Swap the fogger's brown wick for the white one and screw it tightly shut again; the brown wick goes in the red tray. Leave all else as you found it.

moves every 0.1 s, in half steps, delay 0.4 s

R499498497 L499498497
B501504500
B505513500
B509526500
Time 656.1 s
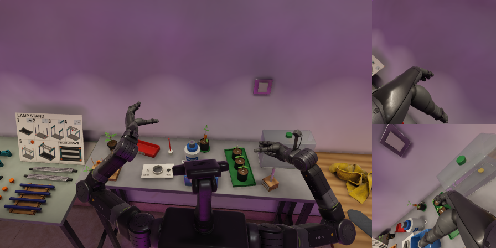C541 R573716456409525534542544579096t515488623i521606624m504606625r487607622l472604602e635750374 L448671470562518576570531435096t515512623i521394624m504394625r487393622l472396602e385731415

B514538500
B518549500
B520555500
L499500502 B521559500
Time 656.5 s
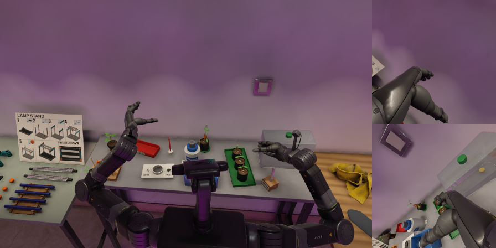C541 R567716459409525534542544579096t515488623i521606624m504606625r487607622l472604602e631750376 L443671473562519576570532436096t515512623i521394624m504394625r487393622l472396602e380731417

B521560500
B521558499
B519552499
B516544500
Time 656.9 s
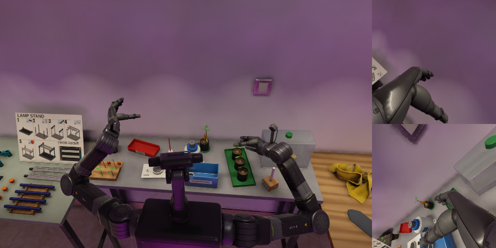C541 R546716469409526534542544579096t515488623i521606624m504606625r487607622l472604602e609750387 L421671483562518576570531436096t515512623i521394624m504394625r487393622l472396602e358731428

B511533501
B507521500
R508498494
hold
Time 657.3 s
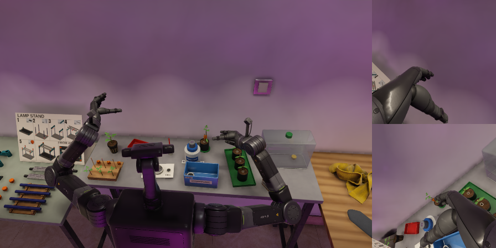C541 R524716480410526534542544579096t515488623i521606624m504606625r487607622l472604602e588750397 L399672494562518576570531435096t515512623i521394624m504394625r487393622l472396602e337731439

hold
hold
hold
hold
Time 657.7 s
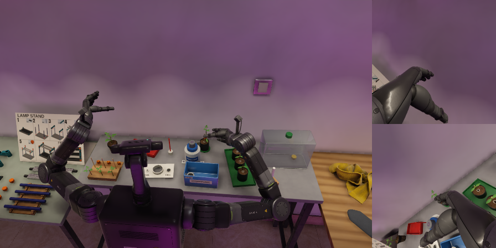C541 R520716482410526534542544579096t515488623i521606624m504606625r487607622l472604602e583750399 L395671496562518576569531435096t515512623i521394624m504394625r487393622l472396602e332730442

hold
hold
hold
hold
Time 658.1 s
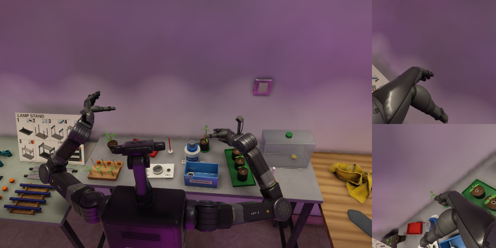C541 R520716482410526534542544579096t515488623i521606624m504606625r487607622l472604602e583750399 L395671496562518576570531435096t515512623i521394624m504394625r487393622l472396602e332731441

Li501500500r500511501l500502501
Li502500500m501500500r500542494l502524507
Li502500500m502500500r502563467l506554496
Lr503551448l507561468
Ll505539455
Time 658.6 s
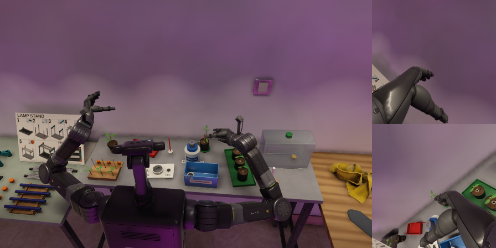C541 R520716482410525534542544579096t515488623i521606624m504606625r487607622l472604602e583750399 L396671496562518576570531435096t515512623i521394624m504394625r487393622l472396602e332731441

Ll501511465
Ll500499483
Li501502501r500500495
R496498499499500496500t500506501i500494501m500494500r500494500l500496502 L508508496497502503500t500494501i501509501m500506500l501500497
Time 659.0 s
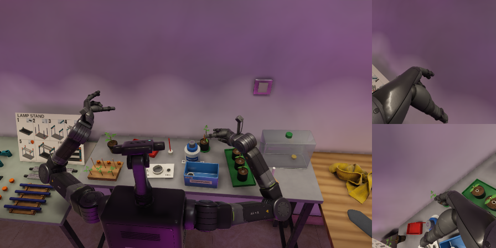C541 R520716482410525534542544579096t515488623i521606624m504606625r487607622l472604602e583750399 L396671496562518576570531435096t515512623i523394624m506394625r490459581l478458587e332731441

R489498501496498486500t500511501i500489501m500488500r500488500l500491504 L521522492489506509500t500489501i500514501m500512500
R482498503495496477500t500511501i500488501m500488500r500488500 L540536488482510515500t500489501i500512500m500512500
R480500504493496470500t500506500i500495500m500490500r500490500 L551548485477514520500t500488500i500510500m500512500
R477502505492496468500t500505500i500496500m500495500r500495500l501496502 L557556485474516521500t500487500i500511500m500512500
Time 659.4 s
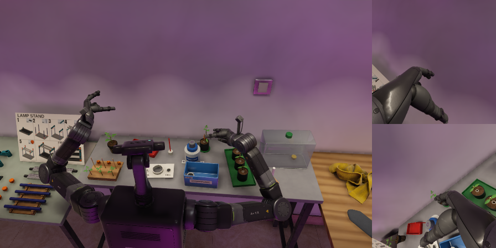C541 R520716482410526534542544579096t515488623i521605624m504606625r487607622l472604602e583750400 L396671496562519576570531435096t515512623i524395625m506394625r490460568l478461561e332731441

R475500505490496465500t500506501m500499500 L560558484474516523500t500487500i500512500m500512500
R473500504491496463500t501521500i500489500m500496500 L562560482474516523500t500487500i500511500m500512500
R473500504491496463500t500504500i500499500m500499500l500499501 L564560483471516524500t500489500i500512500m500512500
R473500506491494463500t500513499i500493500m500495500 L564560483471516524500t500490500i500505500m500511500e527476528
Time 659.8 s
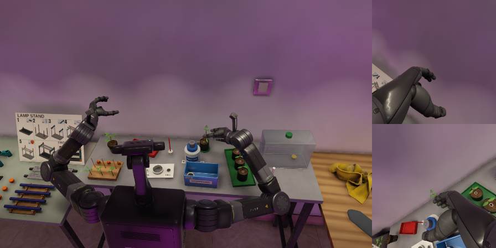C541 R517717483414542531547540579078t515500624i521593626m504592625r488592622l472596606e581744408 L404680494565535568561529426072t515498624i524412626m506409625r490460567l479461560e335729445

R471500505488494465500t499490500i500504500m500501500e475448551 L562558482471516524500t500497500i500505500m500505500e519464519
R472500503488496465500t500491500e478438541 L561560482472516522500t500498500m501503500e517460512
R472500503491496463500e478436535 L562560482472518522500t500501500i500502500e522460516
R472502503491494463500e474440536 L564560485474518523500t501490499i499505499m500506499r500499498l500500499e529464520
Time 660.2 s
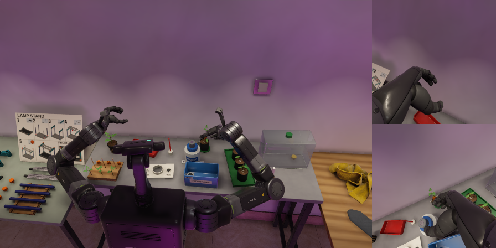C541 R512718484427564525554532578061t515512625i521587626m504589625r488591622l472593608e576736421 L417694490564557551548523415041t515482624i524427626m506425625r490460567l479461560e342726452

R471504505491494463500e470440534 L561558486474516523500t500498500i500500499m500501500r500499500e535464522
R473502506491496463500e466440533 L554550488477514520500t500493499i500503499m500503499r500500499e537472522
R472500503491496463500e463438530 L544540489481510515500t499502500i500498500m500498500r500500501e535484522
R470502503491496463500e458440531 L528526490488506511500l500500501
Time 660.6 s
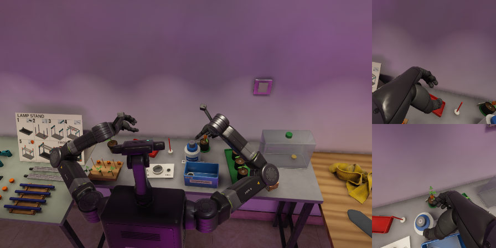C541 R507720485445582517558523578071t515504625i521590626m504590625r488591622l473592608e571724429 L430707487558575531535512407035t515480624i524430626m507429625r490460566l479461560e347718455

R469502505490494465500e458442526 L513510494494504504500i500498501
R471504505490494465500e457444524
R473504504492496468500e458444520
R476504503495496471500e462452513
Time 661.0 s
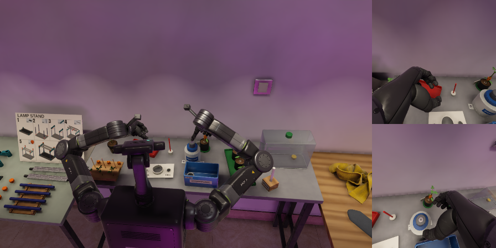C541 R502721486467594509561513578071t515503625i521590626m504590625r488591622l473592608e564711435 L440718484549586514526501403028t515474624i523431625m506431625r490460566l479461559e354714459

R480502502495496477500e465462512
R487502500497498484500e474478510
R494500500498500493500e487480500
hold
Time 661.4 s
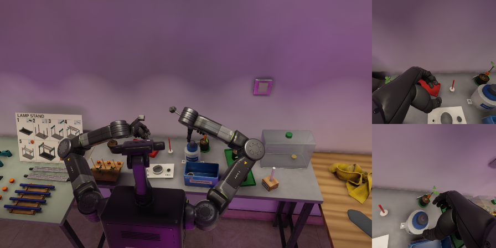C541 R497723487493600502560503580071t515503625i521590626m504590625r488591622l473592608e555700439 L441719484549587512524500403031t515476624i523430626m506430625r490460566l479461560e354714459

R501498498500500500500
hold
R501498498
hold
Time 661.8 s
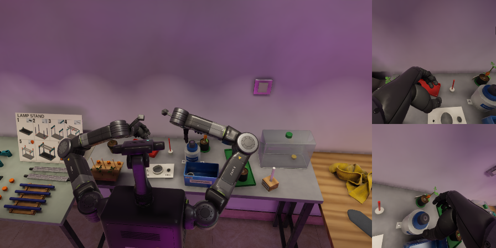C541 R496723488500600500559500581071t515503625i521590626m504590625r488591622l473592608e552696440 L441719484549587512524500403031t515476624i523430626m506430625r490460566l479461560e354714459

hold
hold
R501496496 L499496496
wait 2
L501496498
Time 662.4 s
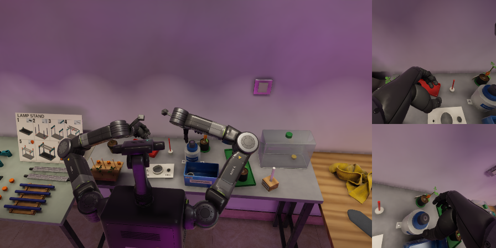C541 R496723487500600500559500581071t515503625i521590626m504590625r488591622l473592608e552696440 L441719484549587512524500403031t515476624i523430626m506430625r490460566l479461560e354714459

hold
hold
R499504497500506500500t500502500i500498500m500497500r500497500l500497501
R499512497500514500500t500503500i500496500m500496500r500495500e491490501
R499520497500520500500e488480498
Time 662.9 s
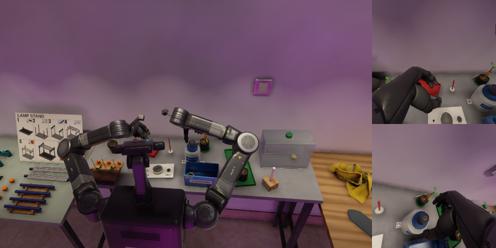C541 R496723487500600500559500581071t515503625i521590626m504590625r488591622l473592608e552696440 L440718484549587512524500403031t515476624i523430626m506430625r490460566l479461560e354714459

R501520498500522500500t500503500e489478496
R501518498500522500500t500509500i500496500m500497500e486478498
R501516498500522500500t500500499i500499500m500499500e482472496
R501516498500522500500t500505500i500497500m500498500e484478499
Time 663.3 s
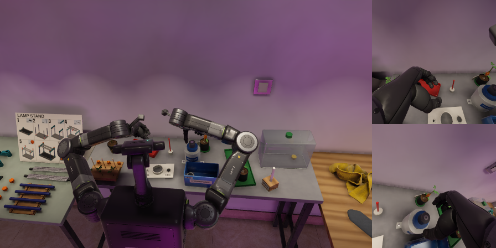C541 R496726487500600500566500575066t515506625i521587626m504587625r488587622l473587610e551694440 L440718484549587512524500403031t515476624i523430626m506430625r490460566l479461560e354714459

R499516496500520500500t500497500i500502500m500501500l499503499e485486501
R501516498500520500500e484492505
R501514498500520500500l499503499e485486501 L501498498
R501514498500520500500e484488503
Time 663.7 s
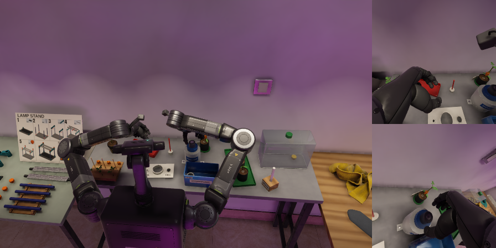C541 R496729487500600500576500564060t515510624i521584626m504585625r488586622l473587610e548689439 L440718484549587512524500403031t515476624i523430626m506430625r490460566l479461560e354713459

R501514496500520500500e484490503
R501514498500520500500e484494505
R501514498500518500500e482492505
R501516498500518500500e482488503
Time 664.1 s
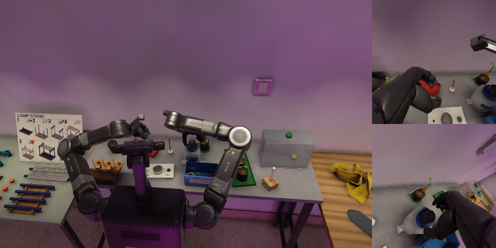C541 R496733487500600500585500553062t515508625i521586626m504586625r488586622l473588610e545687439 L440718484549587512524500403031t515476624i523430626m506430625r490460566l479461560e354714459

R501514498502518501500e482488503
R499512497500518500500e482492505
R501512498500524500500e478488503
R501510498500554500500e448464500
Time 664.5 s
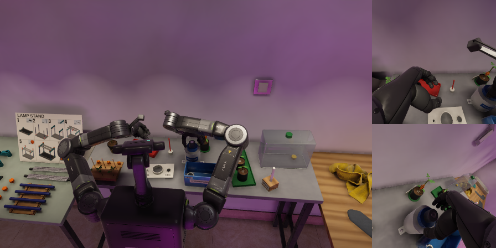C541 R496737487500600500591500541063t515508625i521586626m504586625r488586622l473588610e542685440 L440718484549587512524500403031t515476624i523430626m506430625r490460566l479461560e354714459

R501504498500588500500e413444497
R499500497501610498500e408460504
R499498497502614501500
R501502498500614500500
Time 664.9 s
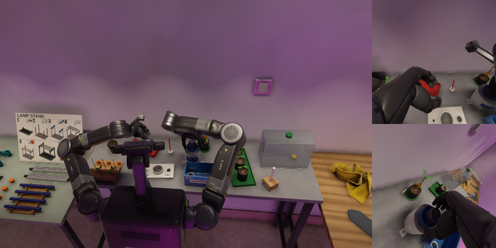C541 R496740487500600500598500521063t515508625i521586626m504586625r488586622l473588610e536681440 L441718484549587512524500403031t515476624i523430626m506430625r490460566l479461560e354714459

R505504497500612500500e473524525
R505504497500612500500e480516517
R501500496502614501500
R499500496499612502500e537536514
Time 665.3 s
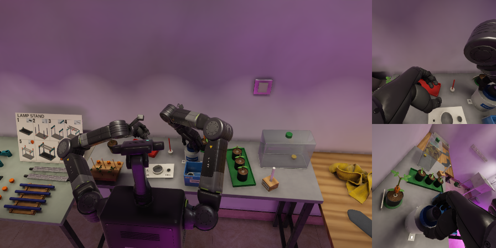C541 R495740487500600500584500446063t515508625i521586626m504586625r488586622l473588610e523678443 L440718484549587512524500403031t515476624i523430626m506430625r490460566l479461560e354714459

R501502496499612502500e566544511
R505504497500614500500
R505502497500614500500
R501502496502614501500e587506465
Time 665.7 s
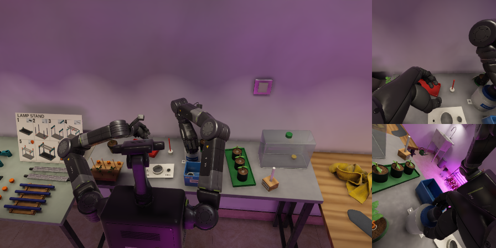C541 R495741487500600500521500402063t515508625i521586626m504586625r488586622l473588610e523682446 L440718483549586512524500403031t515476624i523430626m506430625r490460566l479461560e354714459

R501500496502614501500e599510454
R501500496501614503500e600510444
R501500498501606503500e586500437
R499500497501570503500
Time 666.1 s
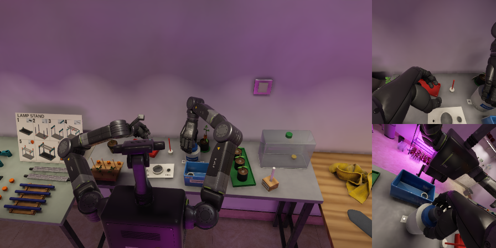C541 R496742487501600500437501423063t515508625i521586626m504586625r488586622l473588610e539685442 L440718483549587512524500403031t515476624i523430626m506430625r490460566l479461560e354714459

hold
hold
hold
hold
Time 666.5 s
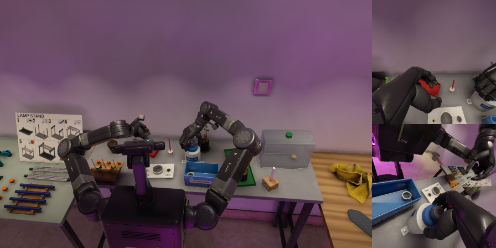C541 R496742487500600499404500471063t515508625i521586626m504586625r488586622l473588610e555686432 L441718483549587512524500403031t515476624i523430626m506430625r490460566l479461560e354714459

Rt500504500i500496500m500494500r500494500l500497500
Rt500510500i500490500m500489500r500489500l500492500
R501498498501496498500t500511500i500489500m500488500r500488500l500492499
Rt500510500i500489500m500500499r500495500
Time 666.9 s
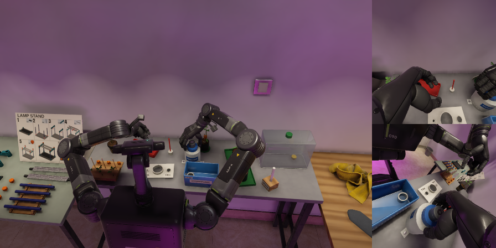C541 R496742488500600500404500472063t515508625i521586626m504586625r488586622l473588610e555686431 L440718484549587512524500403031t515476624i523430626m506430625r490460566l479461560e354714459

R501498498500494500500t500515498i500493499m500496499r500499500l500498499
R501500498500492500500t502532492i499484497m500491498
R501498498500482500500t504545484i499476494m500486497
R499498497500472500500
